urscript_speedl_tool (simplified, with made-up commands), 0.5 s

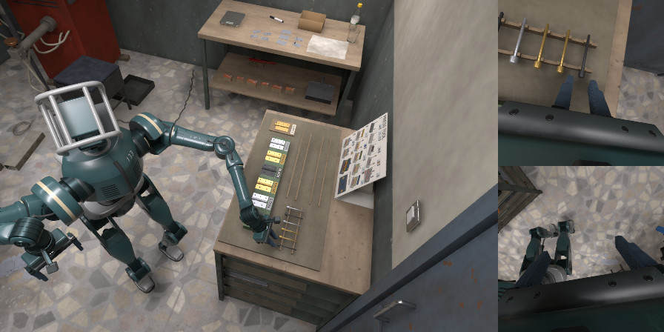R -527 967 348, 0 100 0, -60 0 -80, 110. L 173 1264 564, 55 82 -16, -28 1 -96, 26. Base. Camera 1317, 4 79 61, 100 -5 0

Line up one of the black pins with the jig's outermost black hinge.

right: speedl(in_tool([0.000, 0.000, 0.000, 0.00, 0.00, 0.00]), a=5)
right: rq_move(0)
left: speedl(in_tool([0.000, 0.001, 0.010, 0.00, 0.00, 0.00]), a=5)
left: rq_move(195)
set_base([0.000, 0.000, 0.000])
